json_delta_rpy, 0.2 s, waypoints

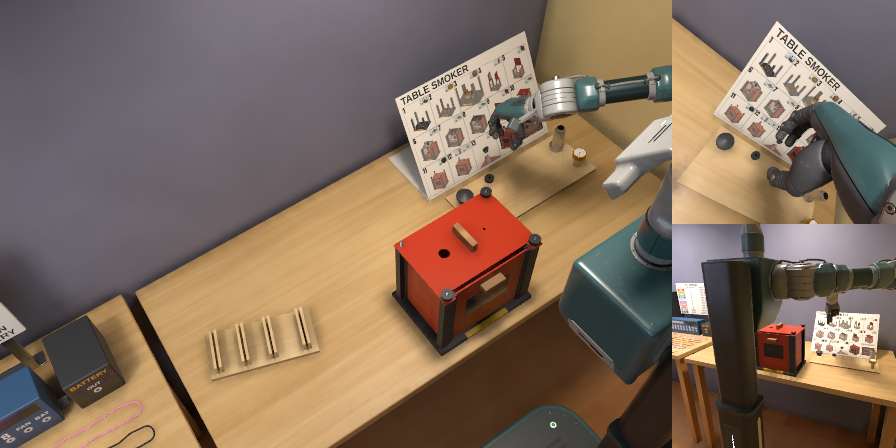R 557 -186 257, 0 1 -100, 100 3 0, 36, tips 15 21 124, 24 72 125, 6 72 125, -10 40 66, -22 39 59. Base. Camera -213 666 1477, 53 -26 -81, -54 -84 -9

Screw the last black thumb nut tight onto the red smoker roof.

{"arm": {"position": {"x": 15.4, "y": -8.2, "z": -14.7}, "rotation": {"roll": -0.2, "pitch": -0.1, "yaw": -9.7}, "thumb": {"thumb_x": 0.3, "thumb_y": -0.4, "thumb_z": 0.0}, "index": {"index_x": 0.0, "index_y": -0.1, "index_z": 0.0}, "middle": {"middle_x": 0.0, "middle_y": 0.1, "middle_z": 0.0}, "ring": {"ring_x": -0.1, "ring_y": 0.7, "ring_z": -0.7}, "little": {"little_x": 0.3, "little_y": -0.4, "little_z": -0.3}}, "base": {"forward": 0.0, "left": -0.1, "turn_left": 0.0}}
